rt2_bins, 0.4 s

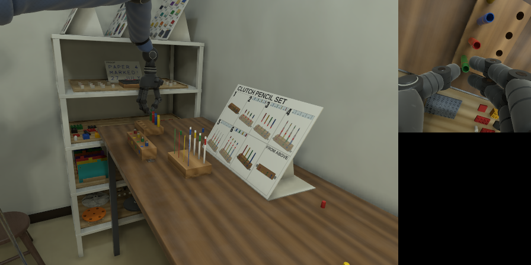R 814 286 89, -4 -5 -100, -99 -16 5, 11, tips 0 -18 176, 15 16 178, -15 16 178. Base. Camera 178 -846 412, 62 72 -32, 77 -64 5

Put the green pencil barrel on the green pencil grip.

0 128 128 128 128 128 128 255 128 130 128 128 126 128 128 123 128 128 128 128
